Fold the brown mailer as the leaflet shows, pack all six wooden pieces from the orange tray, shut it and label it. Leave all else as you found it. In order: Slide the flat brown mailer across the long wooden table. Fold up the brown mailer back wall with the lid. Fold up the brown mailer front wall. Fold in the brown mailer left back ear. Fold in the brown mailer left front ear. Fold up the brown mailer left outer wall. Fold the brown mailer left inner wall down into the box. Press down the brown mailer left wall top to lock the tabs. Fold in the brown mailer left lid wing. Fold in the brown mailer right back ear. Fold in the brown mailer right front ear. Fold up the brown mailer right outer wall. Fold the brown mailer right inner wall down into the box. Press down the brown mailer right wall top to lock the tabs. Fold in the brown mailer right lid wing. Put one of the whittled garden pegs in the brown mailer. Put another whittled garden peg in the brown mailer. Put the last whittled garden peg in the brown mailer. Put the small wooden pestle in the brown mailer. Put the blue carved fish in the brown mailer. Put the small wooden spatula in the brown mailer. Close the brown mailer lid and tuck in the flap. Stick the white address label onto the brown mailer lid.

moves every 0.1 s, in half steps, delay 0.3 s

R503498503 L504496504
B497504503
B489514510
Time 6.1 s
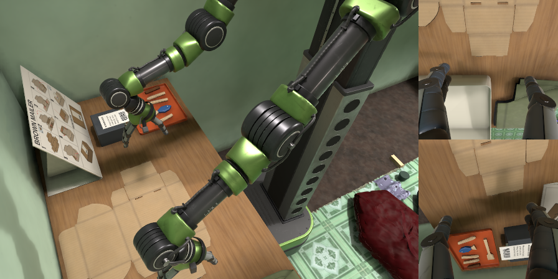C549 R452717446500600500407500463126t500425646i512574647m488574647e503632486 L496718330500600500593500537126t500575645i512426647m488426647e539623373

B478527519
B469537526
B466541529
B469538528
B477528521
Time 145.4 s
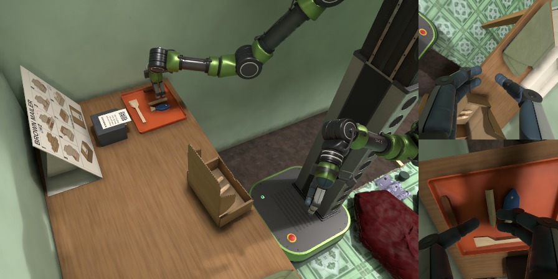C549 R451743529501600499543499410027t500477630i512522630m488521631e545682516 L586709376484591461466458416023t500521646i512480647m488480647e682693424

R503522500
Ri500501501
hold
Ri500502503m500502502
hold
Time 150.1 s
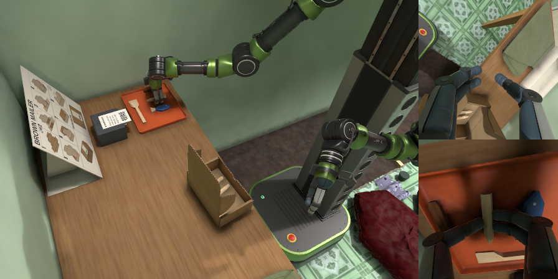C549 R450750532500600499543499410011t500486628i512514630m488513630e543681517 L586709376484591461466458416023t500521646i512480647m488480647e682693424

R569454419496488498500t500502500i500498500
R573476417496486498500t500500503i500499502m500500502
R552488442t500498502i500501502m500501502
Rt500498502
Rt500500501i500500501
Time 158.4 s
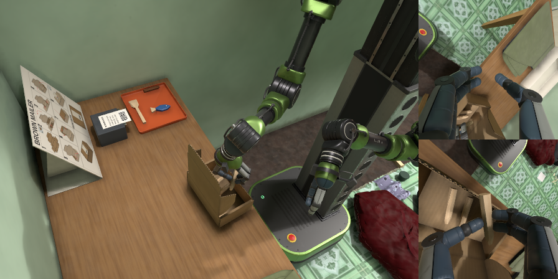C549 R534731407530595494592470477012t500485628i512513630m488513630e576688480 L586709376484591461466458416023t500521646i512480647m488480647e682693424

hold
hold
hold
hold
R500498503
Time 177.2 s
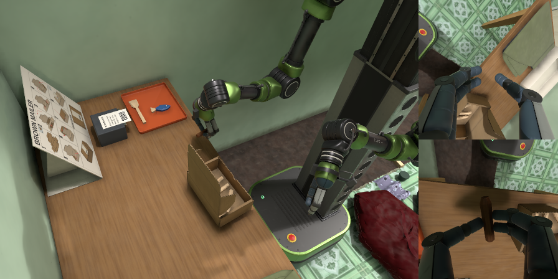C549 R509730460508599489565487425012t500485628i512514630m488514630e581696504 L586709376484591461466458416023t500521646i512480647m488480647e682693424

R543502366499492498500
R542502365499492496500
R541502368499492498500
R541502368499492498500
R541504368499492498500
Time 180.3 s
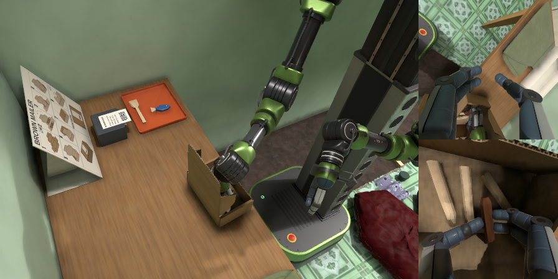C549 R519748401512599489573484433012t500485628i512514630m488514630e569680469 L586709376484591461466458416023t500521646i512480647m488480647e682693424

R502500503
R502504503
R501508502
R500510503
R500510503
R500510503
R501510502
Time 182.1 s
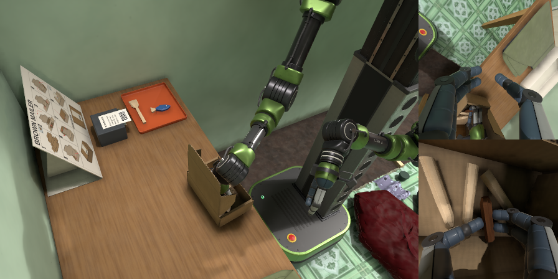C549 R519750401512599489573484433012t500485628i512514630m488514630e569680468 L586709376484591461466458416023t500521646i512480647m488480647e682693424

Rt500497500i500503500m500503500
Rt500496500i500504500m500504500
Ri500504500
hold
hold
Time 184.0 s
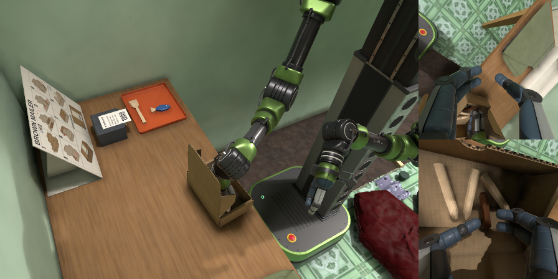C549 R520739401512599489573484433024t500479629i512520631m488520631e570682470 L586709376484591461466458416023t500521646i512480647m488480647e682693424

R495482591
hold
R497498522
hold
hold
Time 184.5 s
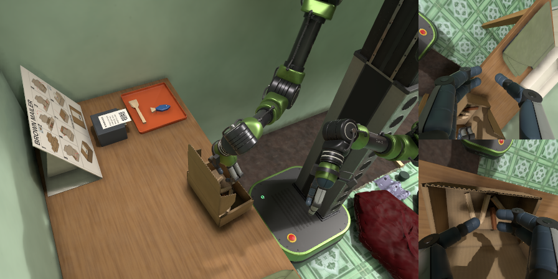C549 R524731417511599488571484431025t500478630i512520631m488521631e576689482 L586709376484591461466458416023t500521646i512480647m488480647e682693424

hold
hold
hold
hold
R501500502
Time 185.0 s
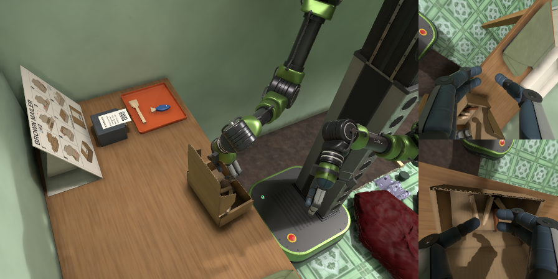C549 R523731417511599489571484431025t500478630i512520631m488521631e576689483 L586709376484591461466458416023t500521646i512480647m488480647e682693424

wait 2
R489498543501504502500t500493500i500508500m500507500
R476496585502508503500t500489500i500511500m500511500
R466496622502510503500
R461494633501510504500
R461494636500510503500
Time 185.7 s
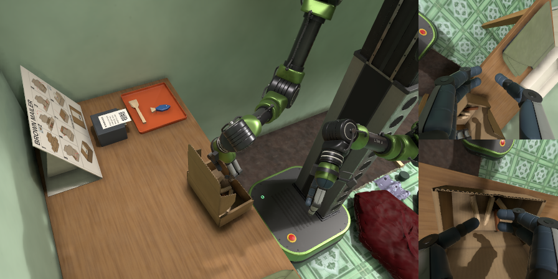C549 R522731422511599489570485430036t500473630i512526631m488526631e576691485 L586709375484591461466458416023t500521646i512480647m488480647e682693424

R460494634501510502500
R455498630502512503500
R445500625505512504500
R433504619505514504500
R423508614505514504500
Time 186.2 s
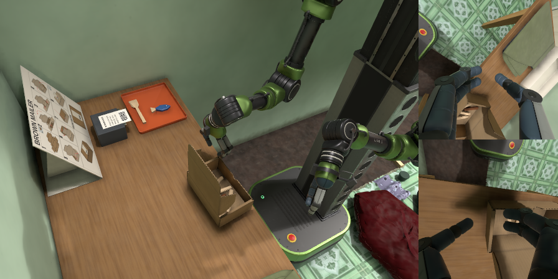C549 R514730449508599488565486425047t500467630i512531631m488531631e580695500 L586709376484591461466458416023t500521646i512480647m488480647e682693424

R414510609505514504500
R412512607505516504500
R411512605507516502500
R411512605508516504500
R411512605508516504500
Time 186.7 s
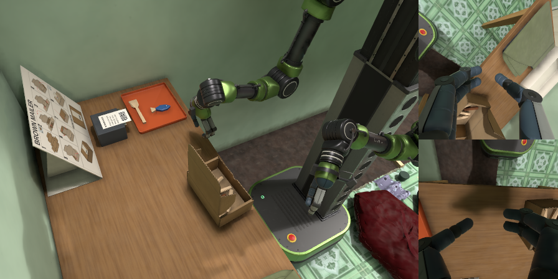C549 R499732472506599491557489419047t500467630i512531631m488531631e578696505 L586709376484591461466458416023t500521646i512480647m488480647e682693424

R411510605506516505500
R411510605506514505500
R411510605506514505500
R413512604506514505500
R413512604505516504500
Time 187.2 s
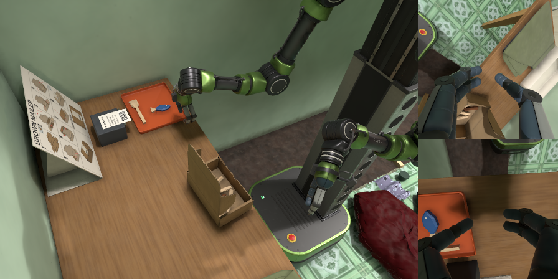C549 R481734493503600494548494413047t500467630i512531631m488531631e568693507 L586709376484591461466458416023t500521646i512480647m488480647e682693424

R413512604507516502500
R416508599507516502500
R439506572
hold
R491500514
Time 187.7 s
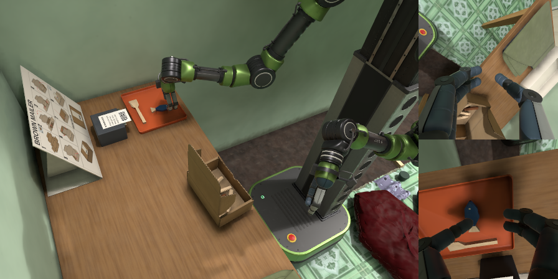C549 R463737514501600498539498408047t500467630i512531631m488531631e554688511 L586709376484591461466458416023t500521646i512480647m488480647e682693424

hold
hold
hold
hold
R502498499
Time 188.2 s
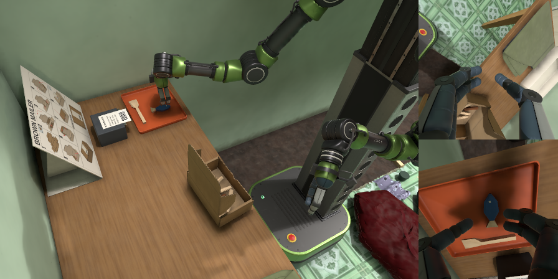C549 R458737520500600499537499407047t500467630i512531631m488531631e551686512 L586709376484591461466458416023t500521646i512480647m488480647e682693424

R502498496
hold
hold
hold
hold
R500528497
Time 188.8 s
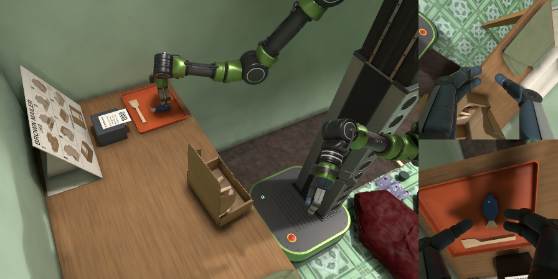C549 R458737519500600499537499407047t500467630i512531631m488531631e551686512 L586709376484591461466458416023t500521646i512480647m488480647e682693424

R498558494
R500574493498500501500
R499568496
R502552499
R503538500
hold
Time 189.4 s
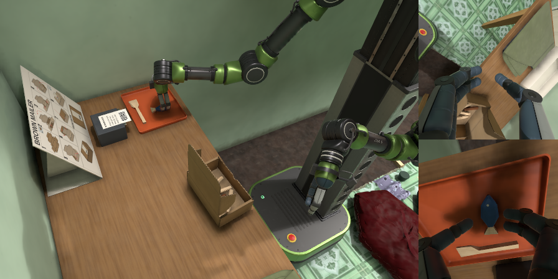C549 R458747518500600499537499407047t500467630i512531631m488531631e550685512 L586709376484591461466458416023t500521646i512480647m488480647e682693424

hold
R503504500
hold
R503504500500500500500
hold
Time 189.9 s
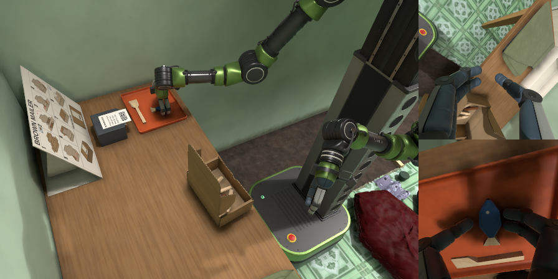C549 R458752518500600499536499407046t500468629i512531631m488531631e550685512 L586709376484591461466458416023t500521646i512480647m488480647e682693424

Rt500508501i500492500m500491500
Rt500502501i500499500m500499500
Rt500503499i500498499m500498499
Rt500505498i500496499m500496499
Rt500507498i500494499m500494499
Ri500495499m500495499
Ri500496499m500496499
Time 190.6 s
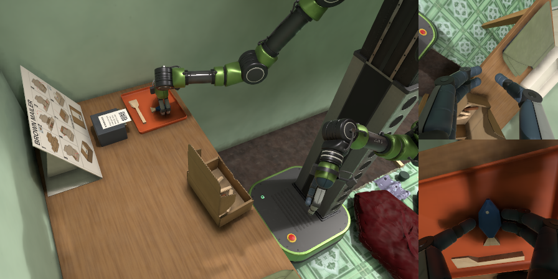C549 R458752518499600499536500407038t500472628i512528630m488527630e550685512 L586709376484591461466458416023t500521646i512480647m488480647e682693424

Rt500503500i500496499m500496499
hold
Rt500504499
Rm500496499
hold
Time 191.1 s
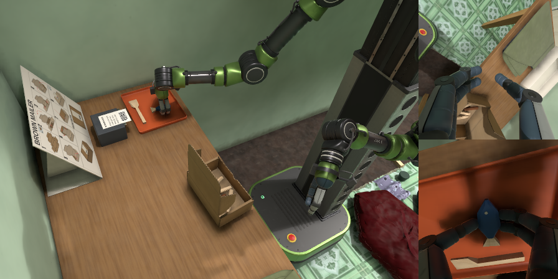C549 R458752518500600499537499407030t500477628i512523630m488523630e550685512 L586709376484591461466458416023t500521646i512480647m488480647e682693424

hold
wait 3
R503492500
R503482500
R502472499
R503460498
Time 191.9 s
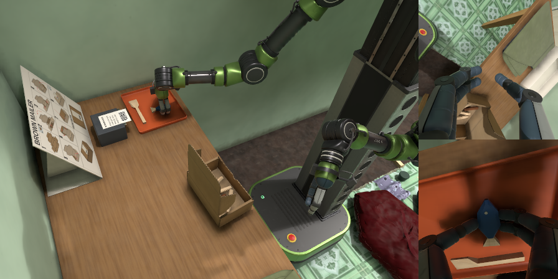C549 R458752518500600499537499407029t500477628i512523630m488523630e550685512 L586709376484591461466458416023t500521646i512480647m488480647e682693424

R511442492500498500500
R524426482500496500500
R551432458500490500500
R579452435500484500500
R599472419500478500500
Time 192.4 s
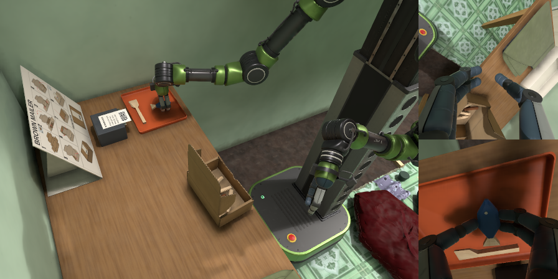C549 R459744517500600499537499407029t500477628i512523630m488523630e552687512 L586709376484591461466458416023t500521646i512480647m488480647e682693424

R609480412500476500500
R611482411499476498500
R610482409499476498500
R608484410499478498500
R608484410500478497500
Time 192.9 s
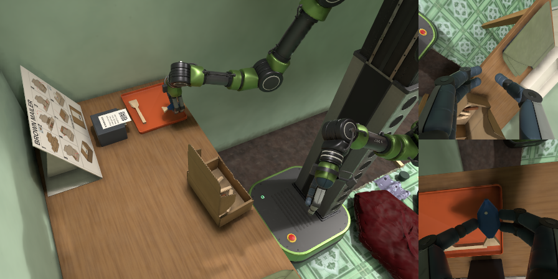C549 R477736502499600499550500413029t500477628i512523630m488523630e569694509 L586709376484591461466458416023t500521646i512480647m488480647e682693424

R608484410500476497500
R608482410499476498500
R611482411499476498500
R611484411499476498500
R610484409499476498500
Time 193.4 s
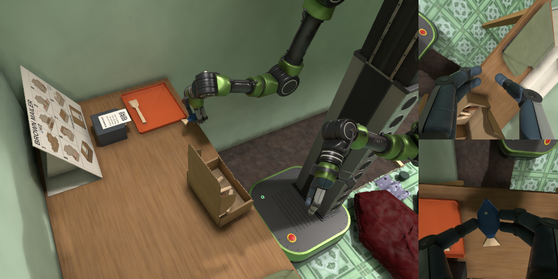C549 R498733483500600500563500422029t500477628i512523630m488523630e584697509 L586709376484591461466458416023t500521646i512480647m488480647e682693424

R603486407499476498500
R587488396499478498500
R566494384499478498500
R544498371499478498500
R525502362499478498500
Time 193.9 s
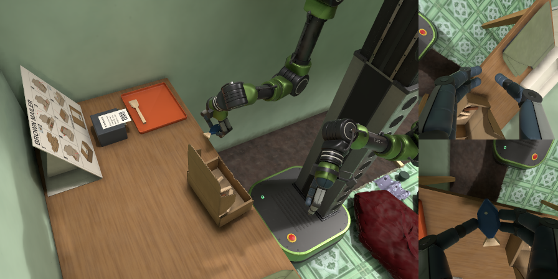C549 R519730464500600499575500434029t500477628i512523630m488523630e592698511 L586709376484591461466458416023t500521646i512480647m488480647e682693424

R516504359499480498500
R512504357499480498500
R511504360497480500500
R511502367498480501500
R510502406498486501500
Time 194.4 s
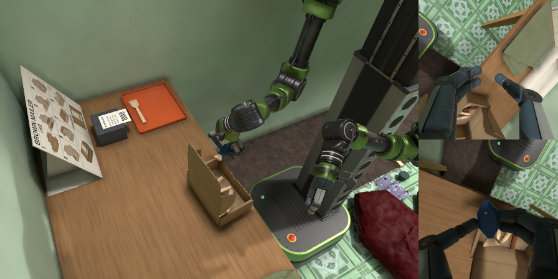C549 R524730437501600500584499445029t500477628i512523630m488523630e585696497 L586709376484591461466458416023t500521646i512480647m488480647e682693424

R506500448
hold
hold
hold
hold
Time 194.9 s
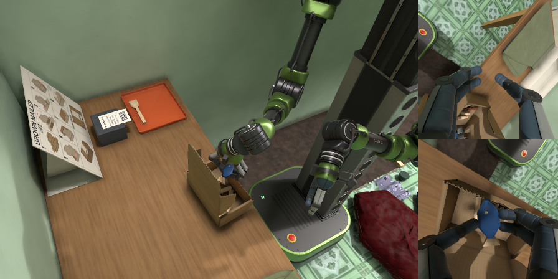C549 R526731419500600500588500453029t500477628i512523630m488523630e581692486 L586709376484591461466458416023t500521646i512480647m488480647e682693424

hold
hold
R500500503
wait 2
R478506491
R458516476
R445530469
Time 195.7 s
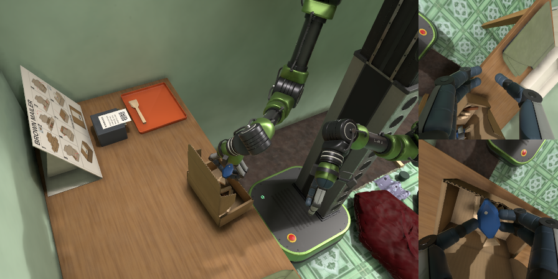C549 R525731419500600499588499453029t500477628i512523630m488523630e581692486 L586709376484591461466458416023t500521646i512480647m488480647e682693424

R447542469499498498500
R463556480
R481564491
R494560499
R501550502
